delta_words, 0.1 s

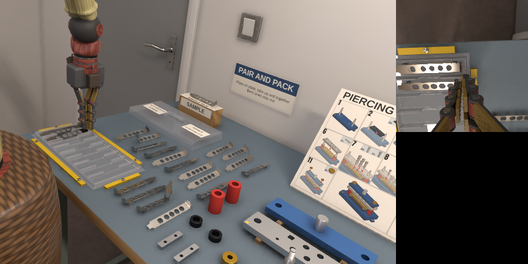R -266 450 921, 1 100 2, 67 -2 74, 0. Base. Camera 485, 7 42 90, 99 -16 0

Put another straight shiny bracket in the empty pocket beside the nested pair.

R down 1 tipaway 0 open 15 B500500500
